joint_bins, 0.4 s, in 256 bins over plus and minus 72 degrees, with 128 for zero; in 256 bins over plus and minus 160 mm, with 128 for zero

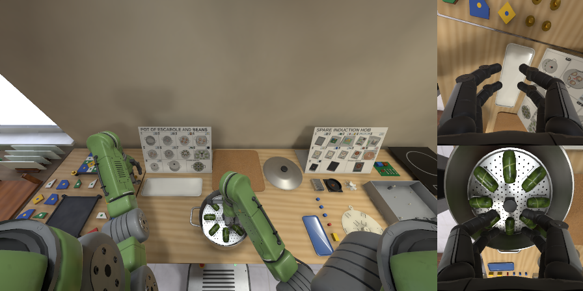R joints -34 -45 67 96 105 165 137, 299 -48 173, 0 0 -100, 100 3 0, 41, tips 19 -29 146, 18 28 146, -18 28 146, -18 -28 146. L joints 29 -11 71 54 119 149 -78, 453 407 190, 0 0 -100, 98 21 0, 29, tips 19 22 146, 18 -23 146, -18 -22 146, -18 22 146. Torso joints 847. Base. Head 0 49. Camera 110 1 831, 65 0 -76, 0 -100 0

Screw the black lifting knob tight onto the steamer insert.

127 119 144 117 142 113 97 102 128 126 128 128 129 128 128 129 128 128 126 128 128 128 128 128 128 128 128 59 128 128 128 128 128 128 128 128 128 128 128 128 128 128 128 128 128 128
